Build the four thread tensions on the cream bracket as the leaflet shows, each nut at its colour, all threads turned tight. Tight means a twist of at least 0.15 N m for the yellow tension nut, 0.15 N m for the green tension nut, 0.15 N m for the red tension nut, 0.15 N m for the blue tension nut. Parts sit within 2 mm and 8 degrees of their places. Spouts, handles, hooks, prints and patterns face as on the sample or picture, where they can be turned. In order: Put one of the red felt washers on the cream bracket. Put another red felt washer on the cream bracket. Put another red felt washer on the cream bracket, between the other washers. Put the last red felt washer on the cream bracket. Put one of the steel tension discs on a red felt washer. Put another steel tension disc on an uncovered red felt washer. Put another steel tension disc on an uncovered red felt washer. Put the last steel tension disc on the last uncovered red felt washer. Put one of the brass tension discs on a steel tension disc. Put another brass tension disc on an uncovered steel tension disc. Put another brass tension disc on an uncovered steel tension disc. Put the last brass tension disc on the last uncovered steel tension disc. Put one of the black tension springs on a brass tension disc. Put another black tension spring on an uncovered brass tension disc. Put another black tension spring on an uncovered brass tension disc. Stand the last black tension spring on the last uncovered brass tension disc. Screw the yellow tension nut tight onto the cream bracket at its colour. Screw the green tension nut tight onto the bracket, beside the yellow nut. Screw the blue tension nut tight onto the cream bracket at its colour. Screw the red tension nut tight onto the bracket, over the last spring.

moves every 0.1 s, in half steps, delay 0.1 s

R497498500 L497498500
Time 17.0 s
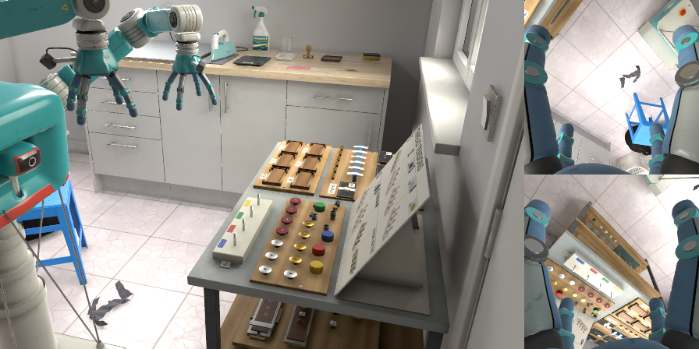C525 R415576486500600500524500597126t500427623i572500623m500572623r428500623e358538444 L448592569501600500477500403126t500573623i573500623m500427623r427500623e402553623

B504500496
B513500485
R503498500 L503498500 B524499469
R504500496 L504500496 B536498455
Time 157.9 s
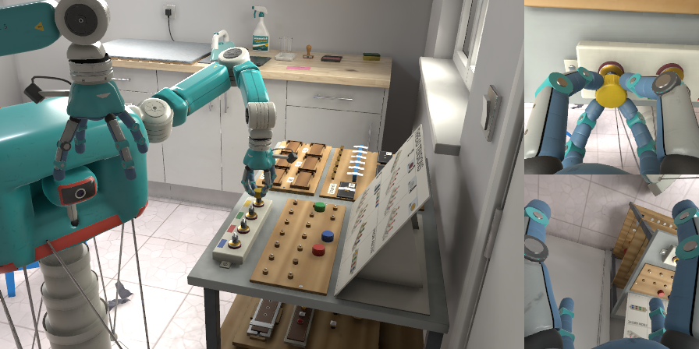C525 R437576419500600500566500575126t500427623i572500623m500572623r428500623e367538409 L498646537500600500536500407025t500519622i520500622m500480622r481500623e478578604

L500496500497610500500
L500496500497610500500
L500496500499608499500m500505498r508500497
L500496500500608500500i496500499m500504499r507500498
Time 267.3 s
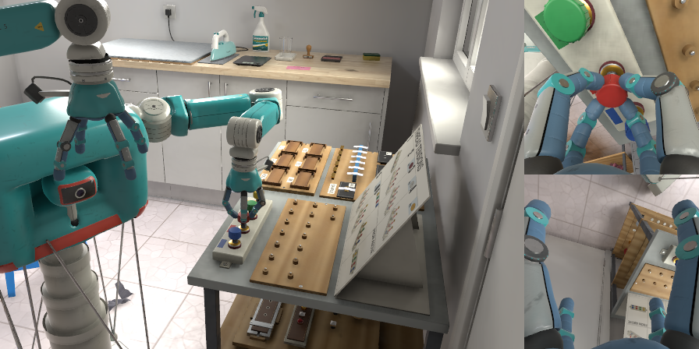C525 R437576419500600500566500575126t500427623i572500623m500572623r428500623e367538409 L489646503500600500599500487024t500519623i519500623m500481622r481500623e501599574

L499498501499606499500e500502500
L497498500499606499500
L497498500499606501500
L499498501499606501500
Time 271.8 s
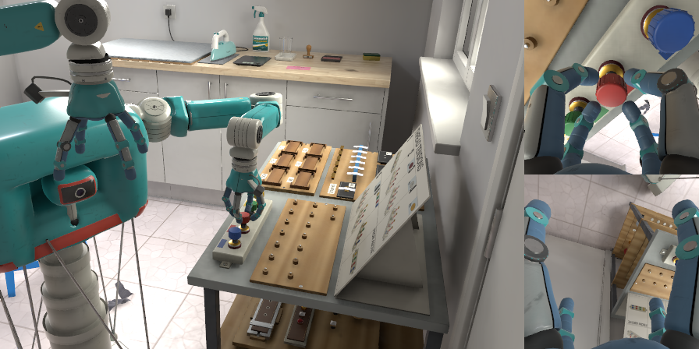C525 R437576419500600500567500575126t500427623i572500623m500572623r428500623e367539409 L489646503500600500486500401036t500525623i525500623m500475623r475500623e501600574

L499496501500390500500
L499496501501392499500
L499498501503392500500
L499498499503392500500
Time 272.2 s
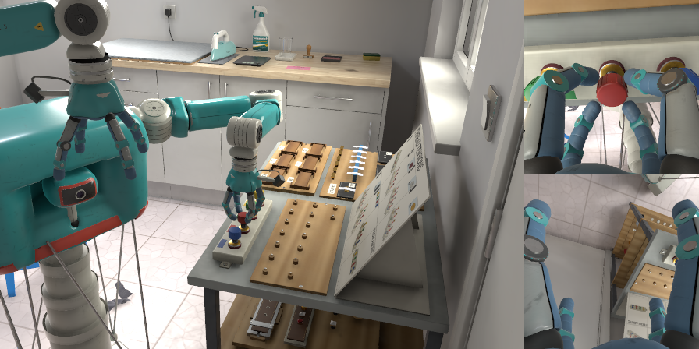C525 R437576419500600500566500575126t500427623i572500623m500572623r428500623e367539409 L489646503500600500563500422036t500525623i525500623m500475623r475500623e501599574

L500498500501390499500
L499498501501390499500
L499496501500392500500e499492501
L499496501500392500500
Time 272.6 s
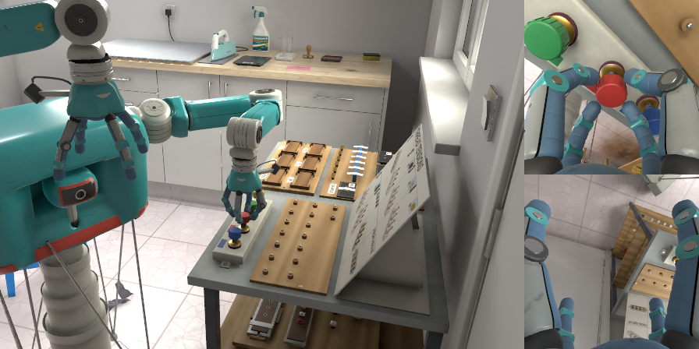C525 R437576419500600500566500575126t500427623i572500623m500572623r428500623e367539409 L489646503500600500600500493036t500525623i525500623m500475623r475500623e501598574

L499496501503390500500
L499498501503390500500
L499498501500392500500
L499498501500400500500
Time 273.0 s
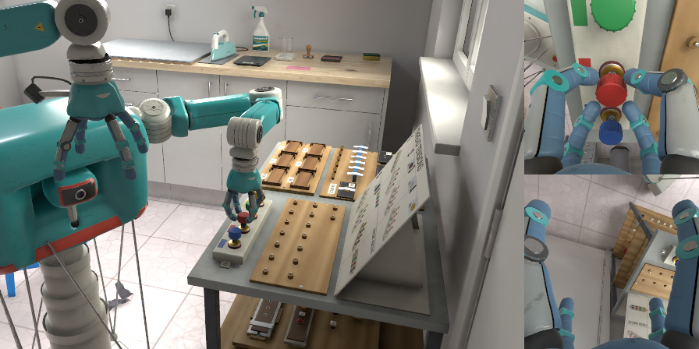C525 R437576419500600500566500575126t500427623i572500623m500572623r428500623e367539409 L489646503500600500573500568036t500525623i525500623m500475623r475500623e501597574

L497498500500436500500
hold
L500498500500496500500
hold
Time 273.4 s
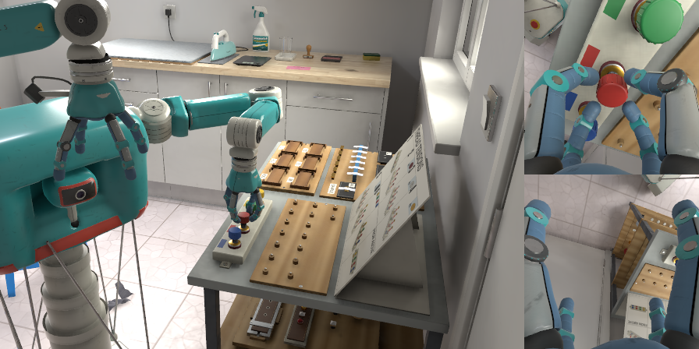C525 R437576419500600500566500575126t500427623i572500623m500572623r428500623e367539409 L489646503500600500551500586036t500525623i525500623m500475623r475500623e501597574

Lt500496500i496500500m500504500r504500500
L499496501500502500500i495500500m500505500r505500500
Lt500496500i495500500
Lt500496500i495500500m500505500r505500500
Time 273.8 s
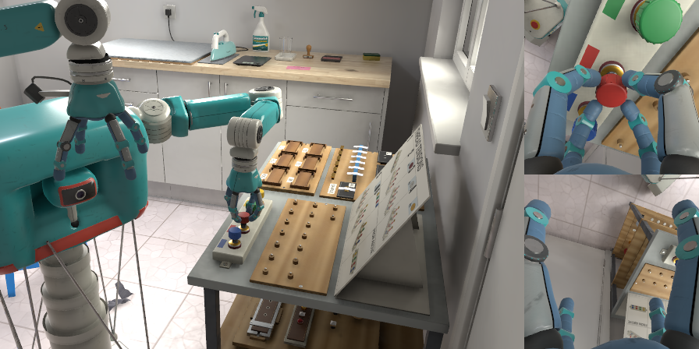C525 R437576419500600500566500575126t500427623i572500623m500572623r428500623e367539409 L489646503500600500551500586029t500521623i521500623m500479623r479500623e501597574

L497498500500508500500t500498499i496500498m500504498r504500498
L497498500500544500500t500495498i491500496m500509496r508500496
L499498501500586500500t500494497i490500495m500509495r509500495e500496500
L499496501497604500500i491500496m500508496r509500496
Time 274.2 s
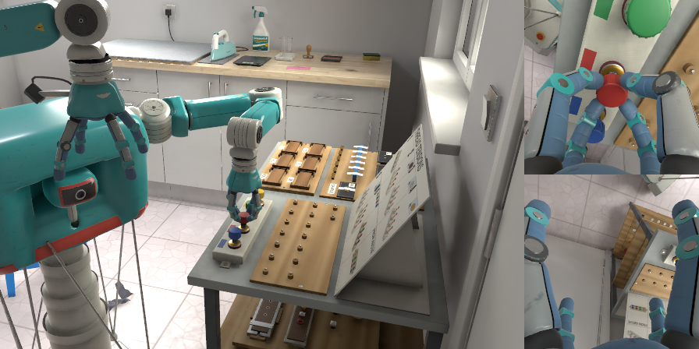C525 R437576419500600500566500575126t500427623i572500623m500572623r428500623e367539409 L489646503500600500577500564025t500519622i519500623m500481622r481500622e501597574

L499496501497608500500m500508497r508500497
L499496501499610499500
L500496500499610499500i492500497
L499496501499608501500
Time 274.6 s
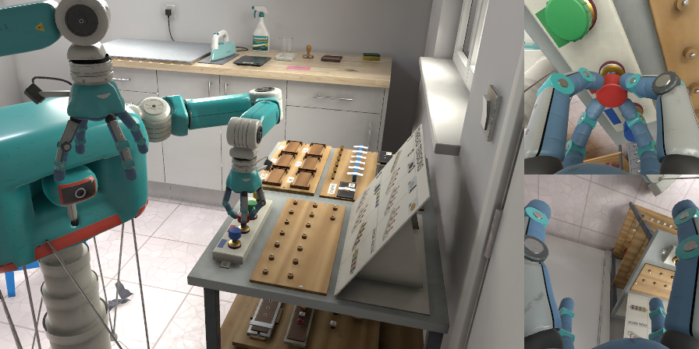C525 R437576419500600500566500575126t500427623i572500623m500572623r428500623e367538408 L489646503500600500599500488025t500519622i519500622m500481622r481500622e501598574

L499496501499608501500
L499496501499608499500
L499496501499610499500
L499496501497610500500
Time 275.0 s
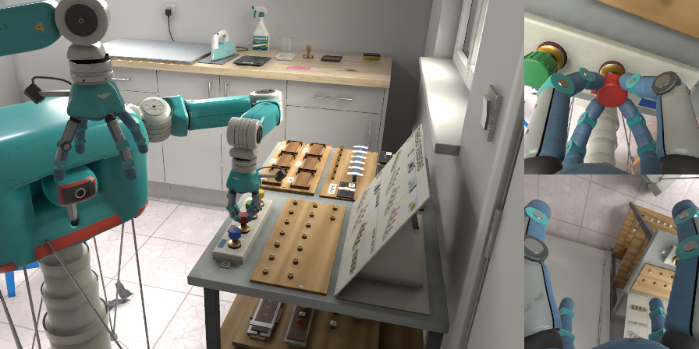C525 R437576419500600500566500575126t500427623i572500623m500572623r428500623e367538409 L489646503500600500559500419024t500519622i519500623m500481622r481500622e501600574

L499496501499608501500e500498500
L499496501499608501500
L497496500497610500500
L499496501497610500500
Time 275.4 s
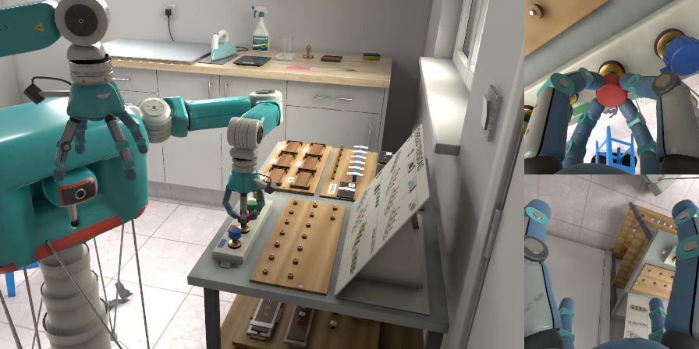C525 R437576419500600500566500575126t500427623i572500623m500572623r428500623e367539409 L489646503500600500482500402024t500519622i519500623m500481622r481500622e501600574

L499496501499608499500
L499496501499608499500
L499496501499610501500
L499496501499608501500
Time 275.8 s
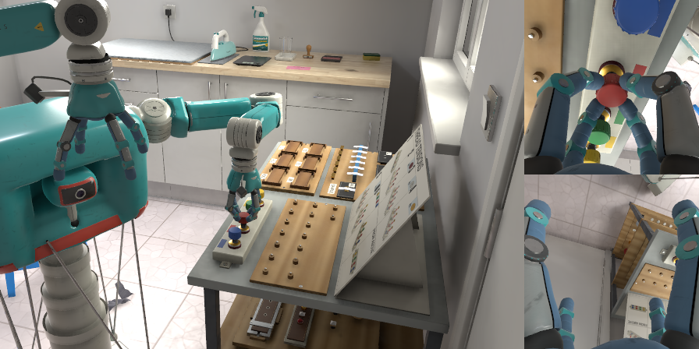C525 R437576419500600500566500575126t500427623i572500623m500572623r428500623e367539409 L489646503500600500416500446024t500519622i519500623m500481622r481500622e501602574

L499496501499608501500e500498500
L499496501499610499500
L499496501499610499500
L499496501499608501500
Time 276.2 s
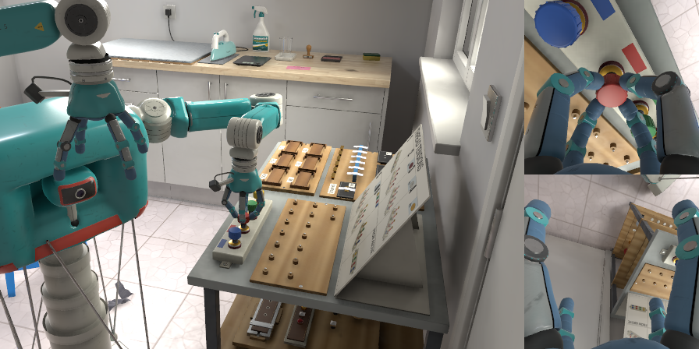C525 R437576419500600500566500575126t500427623i572500623m500572623r428500623e367539409 L489646503500600500403500525024t500519622i519500623m500481622r481500622e501602573

L499496501499608501500
L499496501497610500500
L499496501499610499500
L499496501500608500500
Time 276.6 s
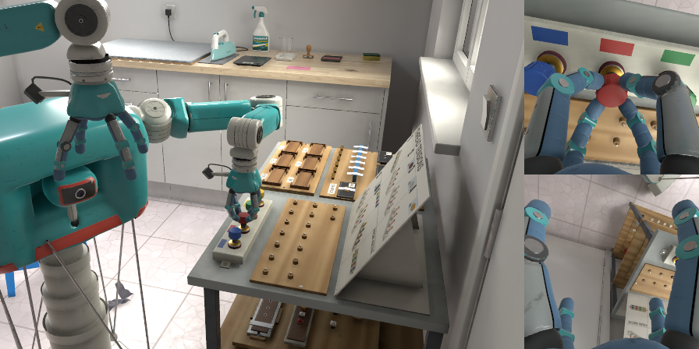C525 R437576419500600500566500575126t500427623i572500623m500572623r428500623e367539409 L489646503500600500452500588025t500519622i519500623m500481622r481500622e501603573

L499496501500600500500e500496497
L499496501499564501500
hold
L499496501500504500500
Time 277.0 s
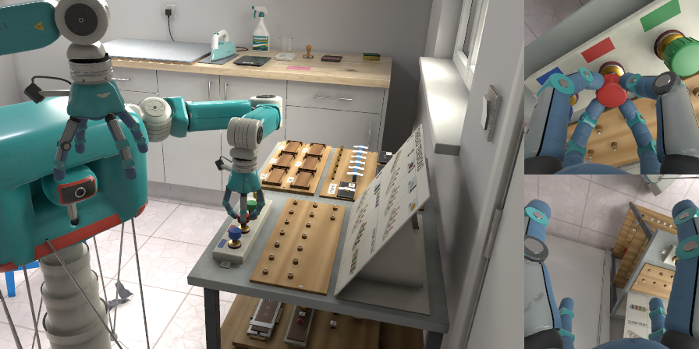C525 R437576419500600500566500575126t500427623i572500623m500572623r428500623e367538408 L489646503499600500499500600025t500519622i519500623m500481623r481500622e501603573

hold
Lt500496498i494501497m500506497r506501497
Lt500499499i498500499m500502499r502500499
L499494501500492500500t500501500i501500500m500499500r499500500
L499496501500454500500t500502500i502500500m500498500r498500500
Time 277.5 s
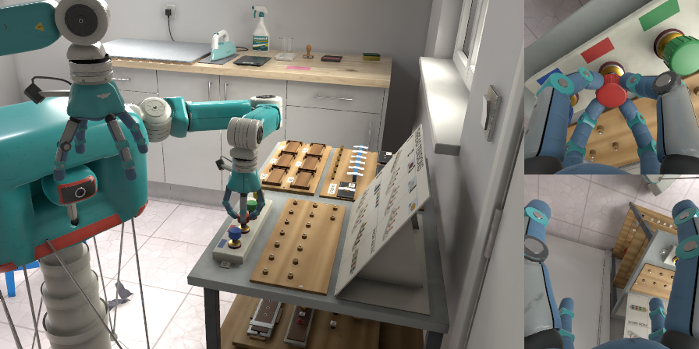C525 R437576419500600500566500575126t500427623i572500623m500572623r428500623e367538408 L489646503499600500497500600026t500520622i520500623m500480623r480500623e501603573

L499496501501414499500t500503500i503500500m500497500r497500500
L499496501501396499500t500503500
L499498499501392499500t500502500i502500500
L500498500501392501500i503500500m500498500r498500500
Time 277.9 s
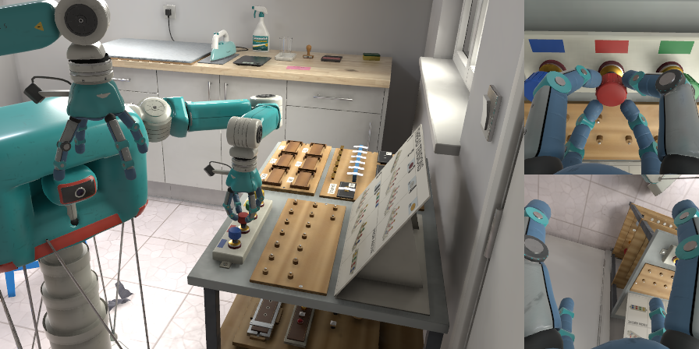C525 R437576419500600500566500575126t500427623i572500623m500572623r428500623e367538408 L489646503500600500432500573032t500523622i522500623m500477623r477500623e501602573

L499498501501392501500t500501500m500498500
L499498501501390499500r498500500
L499498501501390499500t500502501
L499496501500392500500t500501501
